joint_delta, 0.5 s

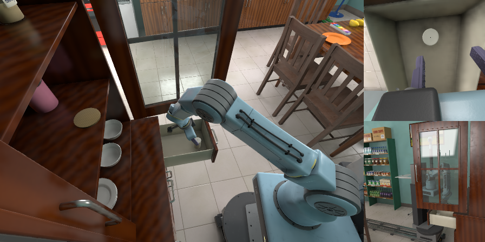R joints 22 61 -18 91 -17 51 114, 458 -343 776, -36 -15 -92, -39 92 1, 72. Torso joints 527. Base. Camera 455 183 1542, 6 -61 -79, -100 -9 -1

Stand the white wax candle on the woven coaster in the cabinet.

R500571486439503519519500
